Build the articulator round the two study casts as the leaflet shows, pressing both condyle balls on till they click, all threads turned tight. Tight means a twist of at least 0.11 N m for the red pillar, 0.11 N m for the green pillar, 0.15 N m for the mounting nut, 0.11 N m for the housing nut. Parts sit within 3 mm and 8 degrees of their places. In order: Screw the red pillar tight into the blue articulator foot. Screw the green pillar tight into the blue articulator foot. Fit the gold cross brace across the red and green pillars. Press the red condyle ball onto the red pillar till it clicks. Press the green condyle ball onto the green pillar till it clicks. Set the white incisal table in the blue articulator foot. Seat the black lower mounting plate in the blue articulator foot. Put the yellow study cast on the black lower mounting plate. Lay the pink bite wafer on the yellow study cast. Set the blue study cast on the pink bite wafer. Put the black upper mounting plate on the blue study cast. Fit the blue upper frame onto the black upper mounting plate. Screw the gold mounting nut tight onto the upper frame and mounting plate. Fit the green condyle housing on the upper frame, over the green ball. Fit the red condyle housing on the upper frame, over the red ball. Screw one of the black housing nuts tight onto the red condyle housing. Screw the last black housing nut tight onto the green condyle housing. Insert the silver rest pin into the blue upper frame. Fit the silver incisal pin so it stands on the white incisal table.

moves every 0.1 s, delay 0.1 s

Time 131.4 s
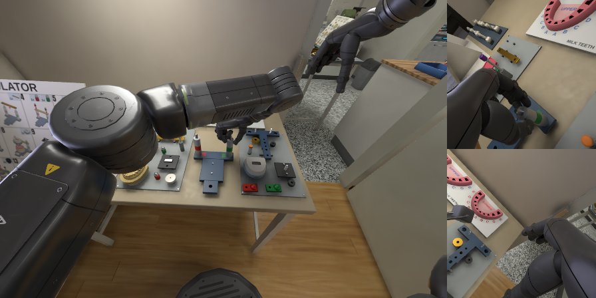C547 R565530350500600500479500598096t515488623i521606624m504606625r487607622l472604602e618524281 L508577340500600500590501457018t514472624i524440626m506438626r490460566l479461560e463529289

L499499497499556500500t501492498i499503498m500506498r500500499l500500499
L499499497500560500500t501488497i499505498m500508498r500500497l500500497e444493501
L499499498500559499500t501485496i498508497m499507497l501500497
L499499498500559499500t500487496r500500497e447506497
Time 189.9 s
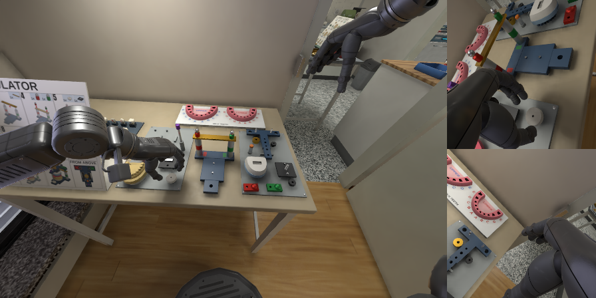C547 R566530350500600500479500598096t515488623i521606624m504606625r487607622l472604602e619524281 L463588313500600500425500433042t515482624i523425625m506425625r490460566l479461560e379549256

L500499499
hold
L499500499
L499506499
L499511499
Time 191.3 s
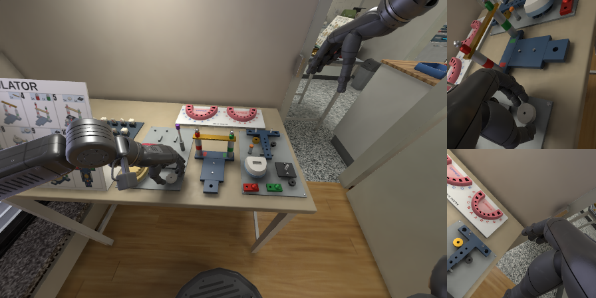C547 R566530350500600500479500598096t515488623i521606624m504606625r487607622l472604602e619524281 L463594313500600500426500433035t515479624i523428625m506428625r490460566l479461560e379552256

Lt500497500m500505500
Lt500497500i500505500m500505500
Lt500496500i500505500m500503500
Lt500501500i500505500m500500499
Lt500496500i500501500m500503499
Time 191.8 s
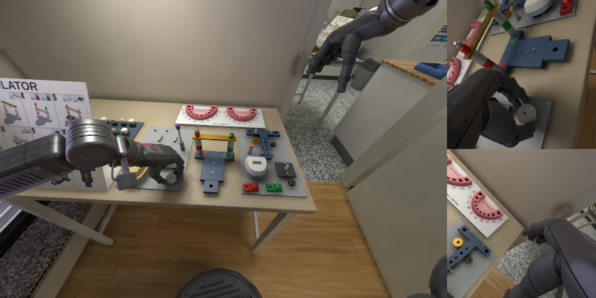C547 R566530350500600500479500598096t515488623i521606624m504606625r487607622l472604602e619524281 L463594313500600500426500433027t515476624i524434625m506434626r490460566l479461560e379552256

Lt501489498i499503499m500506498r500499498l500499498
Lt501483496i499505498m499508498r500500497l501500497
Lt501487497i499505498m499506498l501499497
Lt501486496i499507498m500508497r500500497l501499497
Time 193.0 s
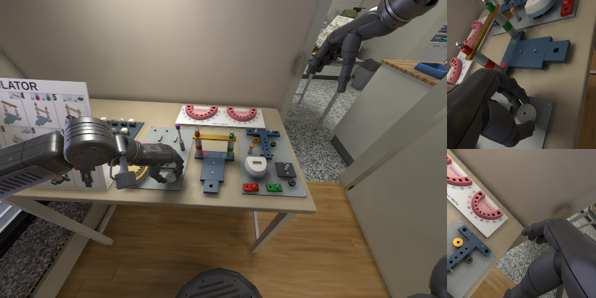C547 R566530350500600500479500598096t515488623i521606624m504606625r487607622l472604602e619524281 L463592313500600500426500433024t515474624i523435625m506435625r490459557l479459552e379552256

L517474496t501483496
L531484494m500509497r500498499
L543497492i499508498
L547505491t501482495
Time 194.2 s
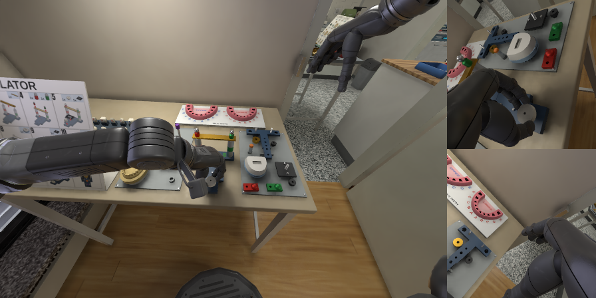C547 R566529349500600500479500598096t515488623i521606624m504606625r487607622l472604602e619523281 L494588308500600499426500433024t515474624i524435625m506435626r490457556l478458551e398547277

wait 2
L499501499502500501500
L499503498503500501500
L499505498503500501500
L499506499
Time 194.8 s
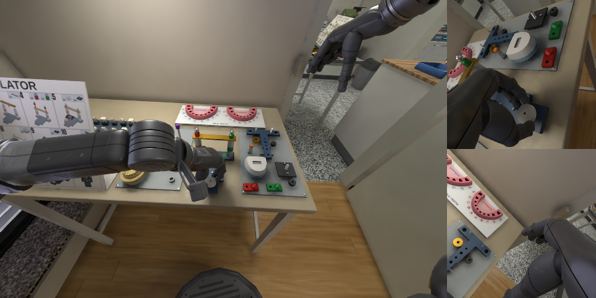C547 R566529349500600500479500598096t515488623i521606624m504606625r487607622l472604602e619523281 L494589308499600501426500433024t515474624i524435625m506435626r490457556l478458551e398547277

L499506499
L499505499
L499505499
L499505499
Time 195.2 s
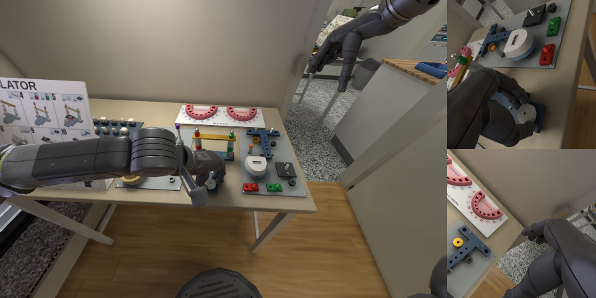C547 R566529349500600500479500598096t515488623i521606624m504606625r487607622l472604602e619524281 L494592308499600503426501433024t515474624i524435625m506435626r490457556l478458551e398548277

L499504499
hold
L499499499t502482495m499510496
hold
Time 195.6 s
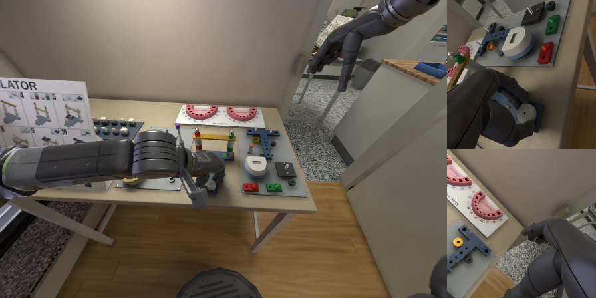C547 R566529349500600500479500598096t515488623i521606624m504606625r487607622l472604602e619524281 L494593308499600503426501433024t515474624i524435625m506435626r490457556l478458551e398549277

hold
hold
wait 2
Lt501489498i499505499m500506498
Lt500498500i500501500m500501500
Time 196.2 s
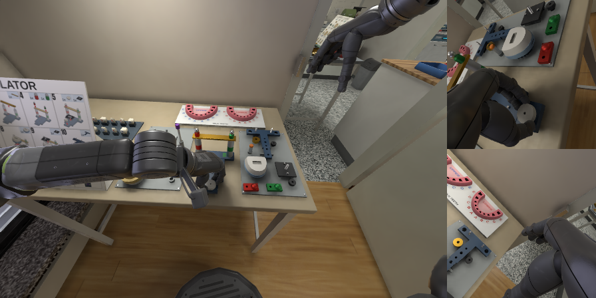C547 R566529349500600500479500598096t515488623i521606624m504606625r487607622l472604602e619523281 L494593308499600503426501433024t516474624i524435625m506435625r490457556l478458551e398549277

Lt500501500i500499500m500499500
Lt500501500i500499500m500498500
Lt500502500i500498500m500498500
Lt500502500i500497500m500498500
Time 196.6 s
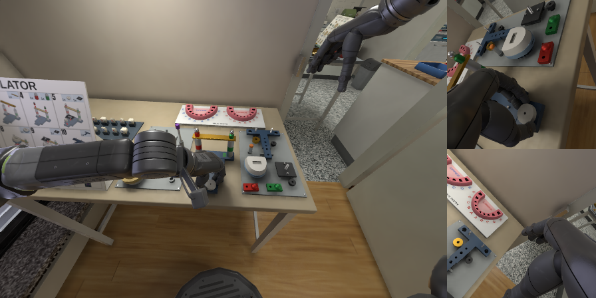C547 R566529349500600500479500598096t515488623i521606624m504606625r487607622l472604602e619523281 L494593308499600503426501433027t516476625i524433626m506433626r490457556l478458551e398549277

Lt500506500i500493500m500494500r500501502l500501502
Lt499506500r500501504l500501503
Lt499506500i500497500r500503505l501502506
Lt499501500r500501506l500501503
Lt500498500m501499500r500500504
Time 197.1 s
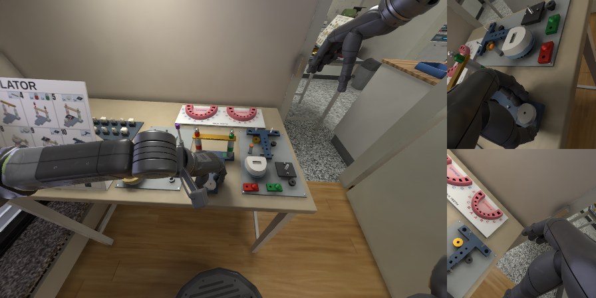C547 R566529349500600500479500598096t515488623i521606624m504606625r487607622l472604602e619523281 L494593308499600503426501433040t515482625i524426626m506427626r490459560l478459554e398549277

Lr500499503l500500502
Lr500500502
Lr500500502
Ll500500502
L500498499r500500501
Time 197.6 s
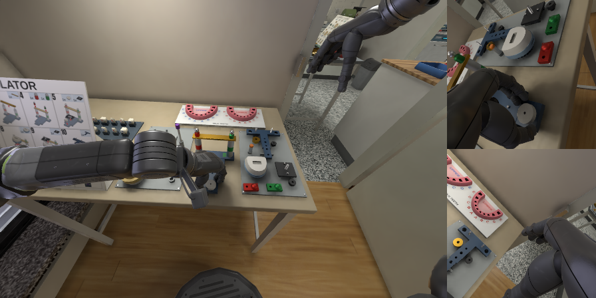C547 R566529349500600500479500598096t515488623i521606624m504606625r487607622l472604602e619523281 L494593308499600503426501433038t515480625i524427626m507426626r490459565l478460557e398549277

L500491499
L499482499500499500500t500501500i500499500
L497480500500493500500t500506500i500493500m500494500l501501501
L496483501500486500500t500512500i500488500m500488500
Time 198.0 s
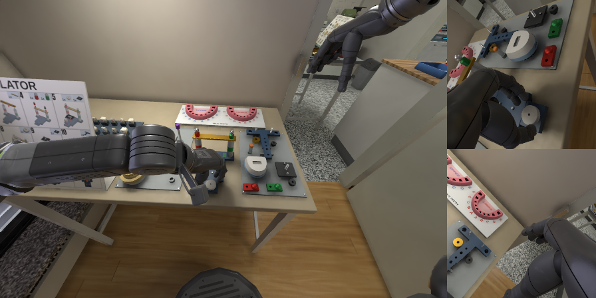C547 R566529349500600500479500598096t515488623i521606624m504606625r487607622l472604602e619523281 L494590308499600503426501433038t515480625i524427626m507426626r490459566l478460559e398548277

L493487503500482500500t500516500i500485500m500484500
L491491504500480500500
L489494505500479500500m500494499
L489496506500479500500
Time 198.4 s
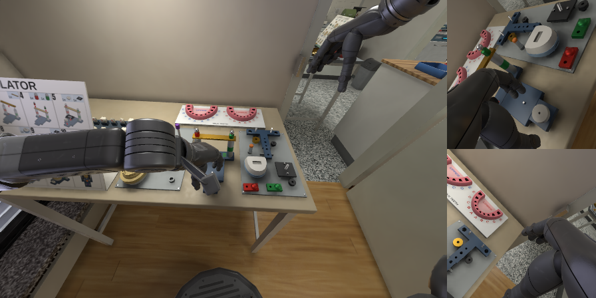C547 R566529349500600500479500598096t515488623i521606624m504606625r487607622l472604602e619523281 L491585309498600502445501416070t515496625i524411626m507410626r490459566l479461560e399544277

L488498506500480500500
L488500506500480500500e503493502
L488500506500480500500
L488500506500480500500
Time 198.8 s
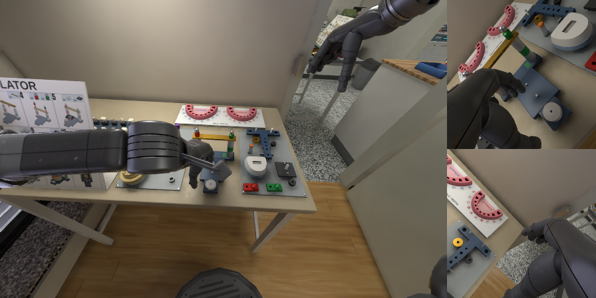C547 R566529349500600500479500598096t515488623i521606624m504606625r487607622l472604602e619524281 L487584312498600501471501404072t515497625i524410626m507410625r490459566l479461560e401542278

L488501506500480500500
L488501506500480500500
L488500506500479500500
L488500506500479500500
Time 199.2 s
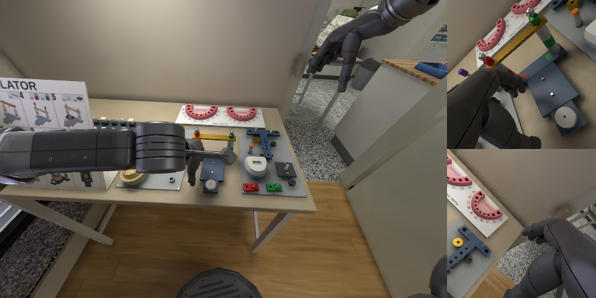C547 R566530349500600500479500598096t515488623i521606624m504606625r487607622l472604602e619524281 L482585315498600500498500400072t515497625i524410626m507410625r490459566l479461560e403541280

L488500506500480500500
L488500506500480500500
L488500506500480500500e508495504
L488501506500480500500e508485503
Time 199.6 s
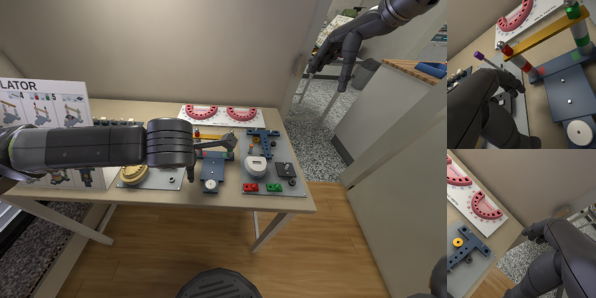C547 R566530349500600500479500598096t515488623i521606624m504606625r487607622l472604602e619524281 L478585318499600500526500403072t515497625i524410626m507410625r490459566l479461560e406541281

L488500506500480500500e508475501
L488500506501479500500e511472501
L488499506501480500500e512472500
L488500506500480500500e511473499
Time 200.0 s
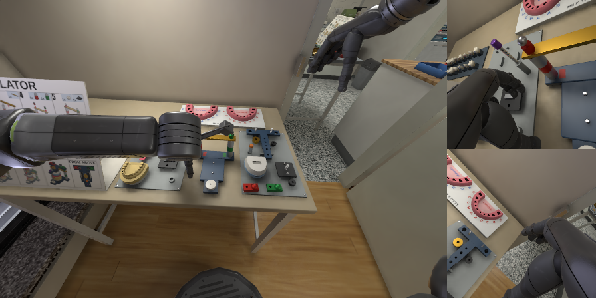C547 R566529349500600500479500598096t515488623i521606624m504606625r487607622l472604602e619523280 L473586320499600500552500415072t515497625i524410626m507410625r490459566l479461560e409533282

L487500507500480500500e512479500
L488500506500479500500e512480500
L488501506500479500500e512485501
L488499506500480500500e514483500
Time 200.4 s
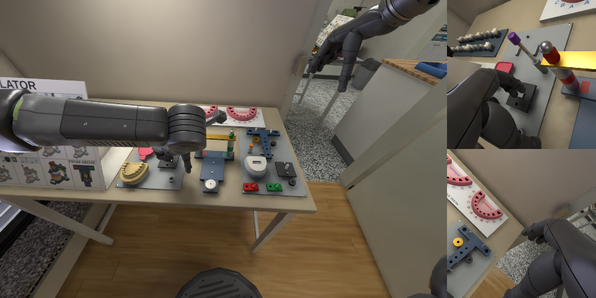C547 R566529349500600500479500598096t515488623i521606624m504606625r487607622l472604602e619523280 L468586323499600499574500432072t515497625i524410626m507410625r490459566l479461560e413524282

L488500506500480500500e512486500
L488499506501480500500e513485500
L488501505500480500500e511492502
L488500506500480500500e508497503
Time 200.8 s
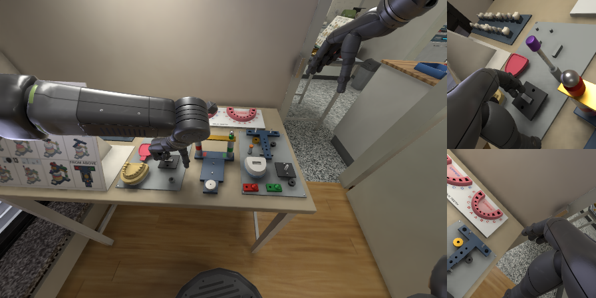C546 R566530349500600500479500598096t515488623i521606624m504606625r487607622l472604602e619524281 L464587326500600499588500452072t515497625i524410626m507409625r490459566l479461560e418519282

L488501506500480500500e507503504
L487500506500480500500
L487499506501479500500
L488500505501480500500
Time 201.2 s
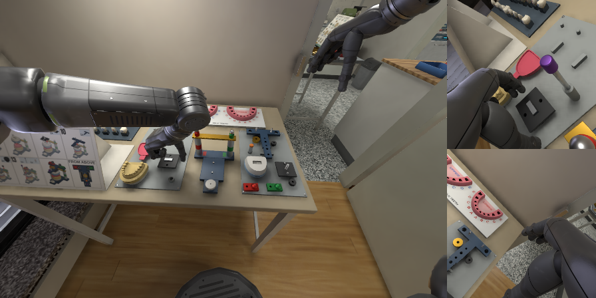C547 R566529349500600500479500598096t515488623i521606624m504606625r487607622l472604602e619523280 L459587328500600499598500481072t515497625i524410626m507409625r490459566l479461560e420518282

L492500503500486500500
hold
L499499500
hold
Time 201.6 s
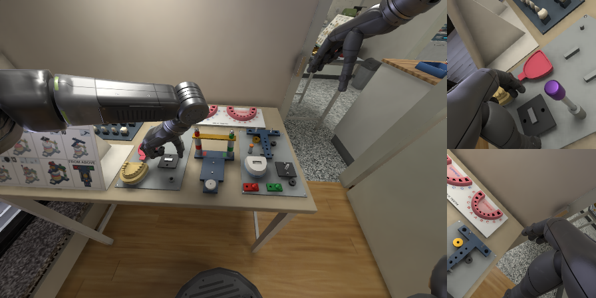C547 R566529349500600500479500598096t515488623i521606624m504606625r487607622l472604602e619523280 L457587330500600499600500497072t515497625i524410626m507409625r490459566l479461560e422520284

hold
L499507499
L499515499
L499517499
L499513499501501500500
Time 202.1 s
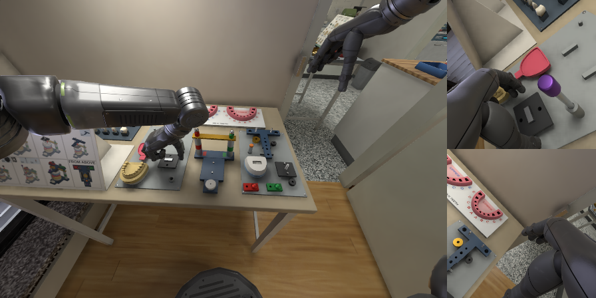C547 R566529349500600500479500598096t515488623i521606624m504606625r487607622l472604602e619523280 L457591330500600499600500497072t515497625i524410626m507409625r490459566l479461560e422522284

L499507499
hold
hold
Lt500498500i500501500m500503501
Lt500496500i500503500m500505501
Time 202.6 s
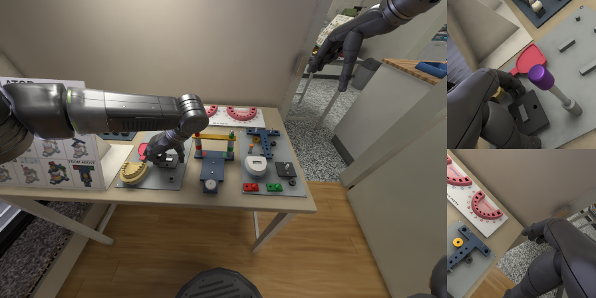C547 R566529349500600500479500598096t515488623i521606624m504606625r487607622l472604602e619523280 L456594330500600500600500496072t515497625i524410626m507409625r490459566l479461560e421524285

Lt500496500m500505500
Lt500496500i500503500m500505500
Lt500496500i500503500m500505500
Lt500496500i500503500m500505500
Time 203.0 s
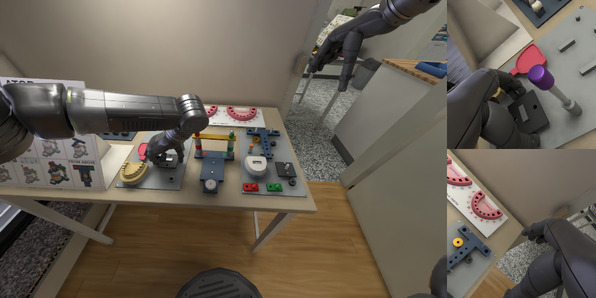C547 R566529349500600500479500598096t515488623i521606624m504606625r487607622l472604602e619523280 L456594330500600500600500496065t515494625i524413626m507414626r490459566l479461560e421524285

Lt500496500i500504500m500505500
Lt500501500i500504500m500501500
Li500504500
Li500504500
Li500505500
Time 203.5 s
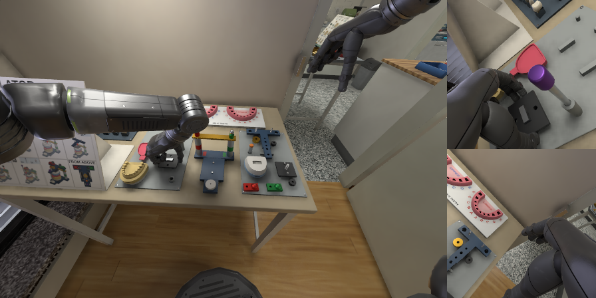C547 R566529349500600500479500598096t515488623i521606624m504606625r487607622l472604602e619523280 L456594330500600500600500496058t515492625i524418626m507419626r490459566l479461560e421524285

Lt500495500i500501499m500503499
Lt500488499i499503499m500506498r500500498l500499498
Lt501481498i499506499m500509498r500500497l501500497
Lt501482498i499508499
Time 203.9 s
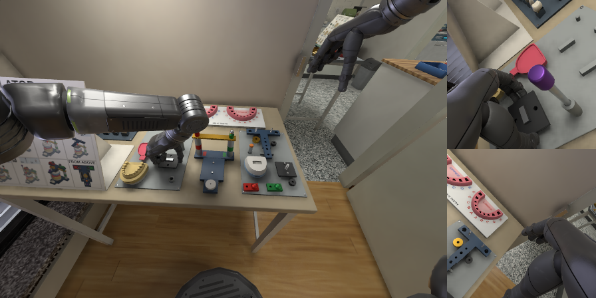C547 R566529349500600500479500598096t515488623i521606624m504606625r487607622l472604602e619523280 L456594330500600500600500496056t515491624i524420625m507420625r490459565l479461559e421524285

Lt501482498i499510499m499510498r500500497l501500497
Lr500500497
Ll500500498
Lm500510498r500500497l500500498
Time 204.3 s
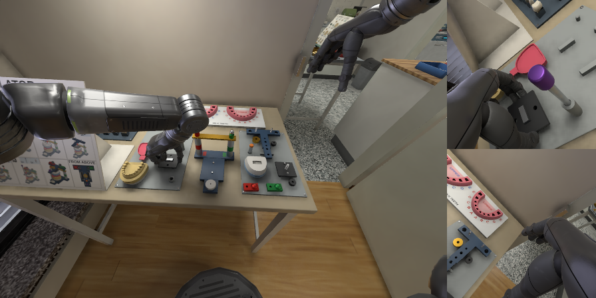C547 R566529349500600500479500598096t515488623i521606624m504606625r487607622l472604602e619523280 L456594330500600500600500496055t515490624i523420625m506420625r490460561l479461555e421524285

hold
L499495499i500510499r500499497l500499498
L499487499
L504480494e504487497
L513478486t500481498r499499498l500499499e510478496
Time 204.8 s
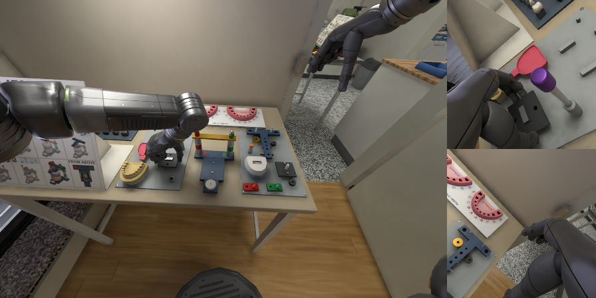C547 R566529349500600500479500598096t515488623i521606624m504606625r487607622l472604602e619523280 L456592330500600500600500496055t515490624i524420625m506421625r490459558l479460553e421523284

L525481478e520475496
L537487472e530478499
L546493475e538487503
L553494484t501481498i499509499r500498499l500499499e542503509
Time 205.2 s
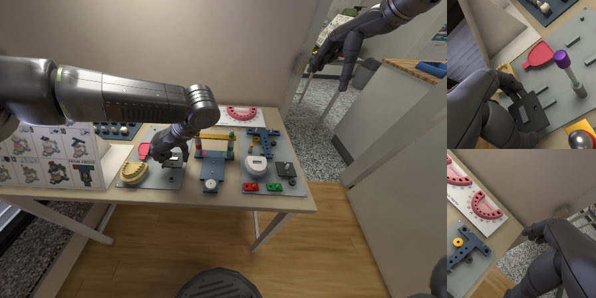C547 R566529349500600500479500598096t515488623i521606624m504606625r487607622l472604602e619523280 L465585323500600500600500496055t515490624i524420625m506420625r490458556l478459552e428514283

Re500502501 L552497495e539521514
L547496505e537531515
L538500510e532529511
L529507510e530522507
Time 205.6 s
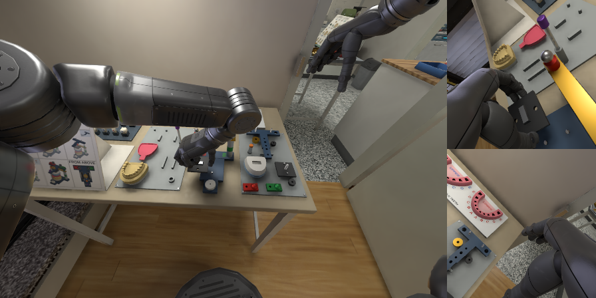C547 R566530349500600500479500598096t515488623i521606624m504606625r487607622l472604602e619524281 L486584321499600500600501496055t515490624i524420625m506420625r490457556l478458551e443519288

L518512508e522516504
L508514504e510518504
L502512500e502518504
hold
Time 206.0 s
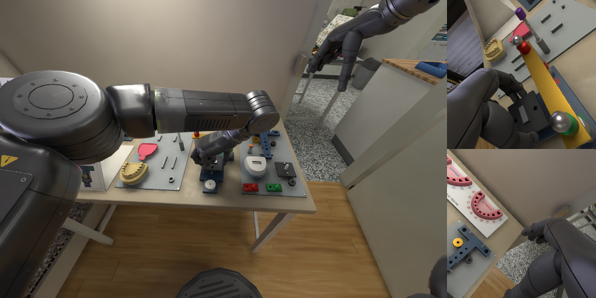C547 R565529349500600500479500598096t515488623i521606624m504606625r487607622l472604602e618524281 L494588324500600500600500496055t515490624i524420625m506420625r490457556l478458551e451527290

hold
hold
hold
L498500499
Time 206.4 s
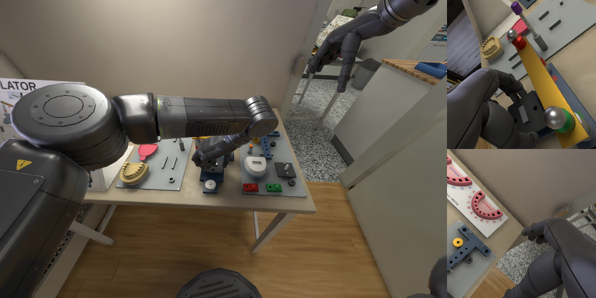C547 R565530349500600500479500598096t515488623i521606624m504606625r487607622l472604602e619524281 L494590324500600500600500496055t515490624i524420625m506420625r490457556l478458551e451530291

L497502500500501500500
L496504500499501500500
L498505499
L499505499
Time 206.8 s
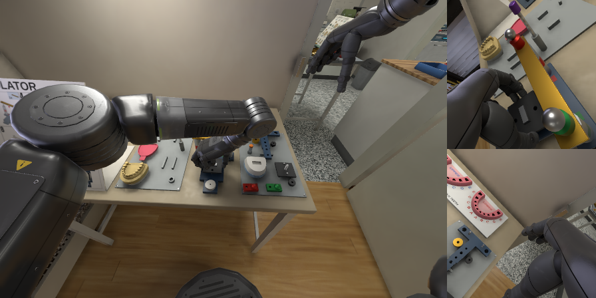C547 R565530349500600500479500598096t515488623i521606624m504606625r487607622l472604602e619524281 L494591325500600500600500495055t515490624i524420625m506420625r490457556l478458551e450531291

L500505499
L499505499t502481498
L499504499
L499499499
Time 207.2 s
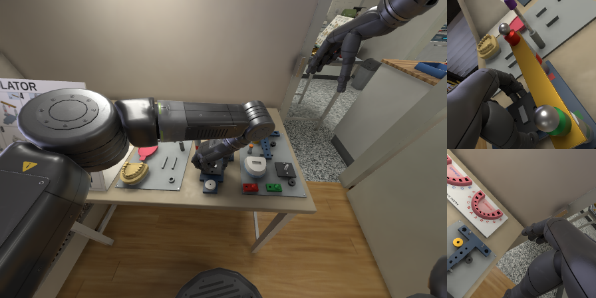C547 R565530349500600500479500598096t515488623i521606624m504606625r487607622l472604602e619524281 L494594325500600499600500495055t514490624i524420625m506421625r490457556l478458551e450532291

hold
hold
hold
hold
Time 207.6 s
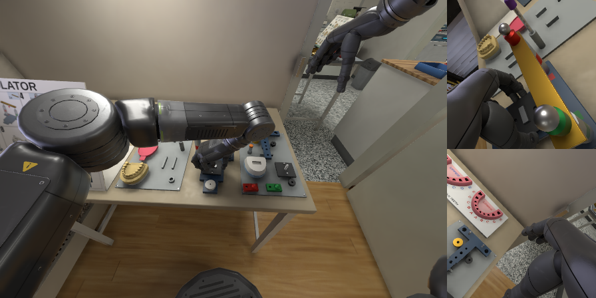C547 R565530349500600500479500598096t515488623i521606624m504606625r487607622l472604602e619524281 L494593325499600499600501495055t515490624i524421625m506421625r490457556l478458551e450532291

hold
Lt502486499i499507500m500507499
Lt501495500i500502500m500502500
Lt500501500i500499500m500499500
Lt500501500i500499500m500499500
Lt500502500i500498500m500498500
Lt500502500i500497500m500497500
Lt500505500i500493500m500492500r500501501l500501501
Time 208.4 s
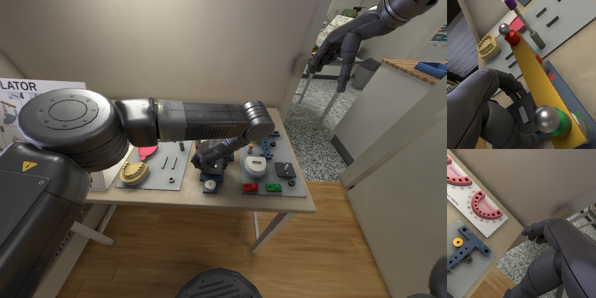C547 R565530349500600500479500598096t515488623i521606624m504606625r487607622l472604602e619524281 L493593325500600499600500495059t515493624i524419625m506419625r490457556l478458551e450532291

Lt500503500m500491500r500501502
Lt500501500m500492500r500502506l500501504
Lt500499500m500498500r500501504l501502506
Lm500501500r500502507
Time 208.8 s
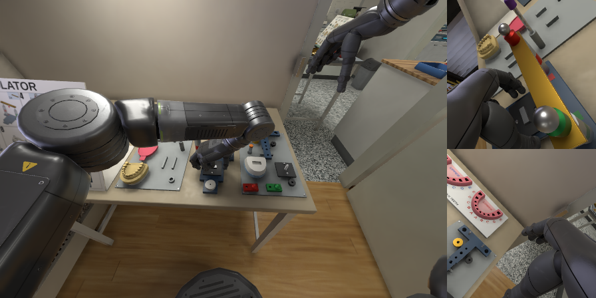C547 R565530349500600500479500598096t515488623i521606624m504606625r487607622l472604602e619524281 L493594325500600499600500495070t515496624i524412625m506410625r490458559l478459553e450532291

Lt500499500l500500503
Lr500501504l500500502
Lr500500502
hold
Ll501500501
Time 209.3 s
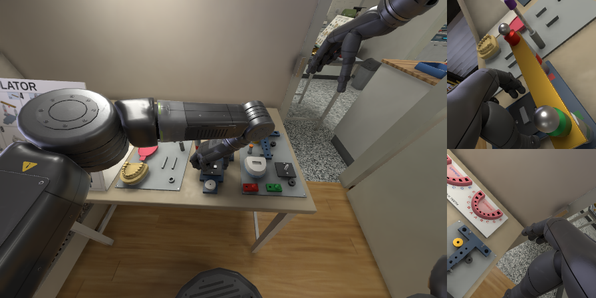C547 R565530349500600500479500598096t515488623i521606624m504606625r487607622l472604602e619524281 L493594325500600499600500495068t515495624i524412625m506411625r490460566l478460558e450532291

L499494499
L498485498
L490479498t500505500i500494500m500495500
L477478496t500506500i500493500m500493500l500501501e479482496
L462481495t500506500m500494500e466479494
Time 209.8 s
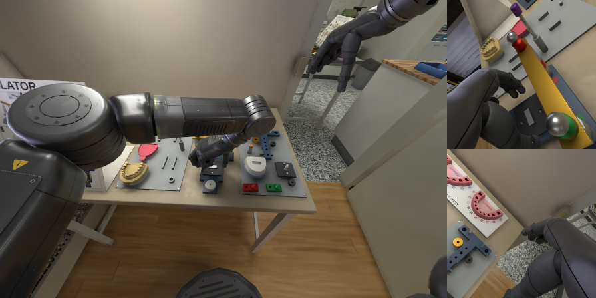C547 R565530349500600500479500598096t515488623i521606624m504606625r487607622l472604602e619524281 L492589325500600499600500495070t515496624i524411625m506411625r490460566l479460559e448530291

L452485494500499500500e461471489
Re500500500 L446488493500499500500e459465483
L444488493e463458477
L443489492e463460473
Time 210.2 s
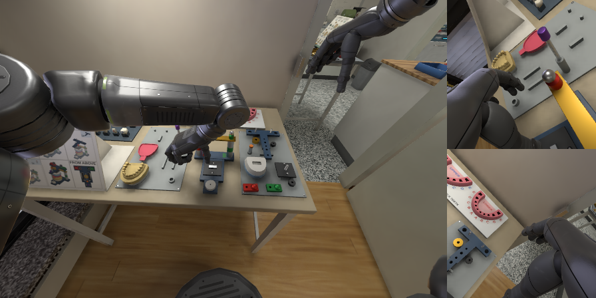C547 R565530349500600500479500598096t515488623i521606624m504606625r487607622l472604602e619524281 L476583323500600500600500496082t515502624i524405625m506405625r490460566l479461560e434519286

L443488493500499500500e463471474
L444489493e459484476
L445489494e459492477
L450493494
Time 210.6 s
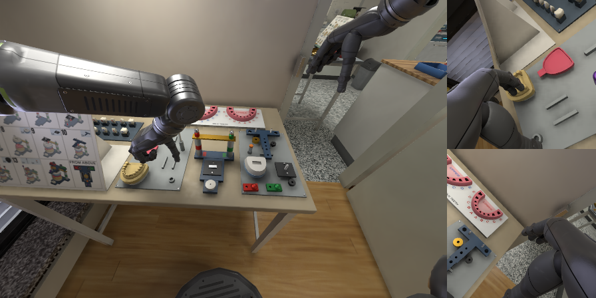C547 R566530349500600500479500598096t515488623i521606624m504606625r487607622l472604602e619524281 L453579320500600500600500497082t515502624i524405625m506405625r490460566l479461560e418507276

L457498494
L470506495
L483513497
L494514498
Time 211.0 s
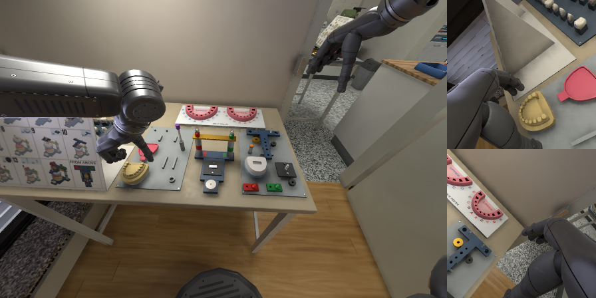C547 R566530349500600500479500598096t515488623i521606624m504606625r487607622l472604602e619524281 L437578318500600500600500497082t515502624i524405625m506405625r490460566l479461560e406507269

L499508499
hold
hold
hold
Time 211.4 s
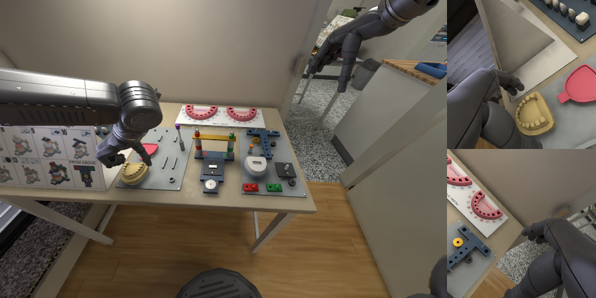C547 R566530349500600500479500598096t515488623i521606624m504606625r487607622l472604602e619524281 L435582318500600500600500497082t515502624i524405625m506405625r490460566l479461560e404509269

L499504499501499500500
L498509500
L498514499
L497515499
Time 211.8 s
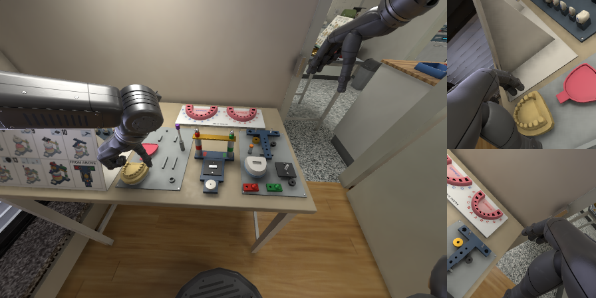C547 R566530349500600500479500598096t515488623i521606624m504606625r487607622l472604602e619524281 L435585318500600500600500498082t515502624i524405625m506405625r490460566l479461560e404509270

L495514499
L494512499
L495510499
L497508499e502501502
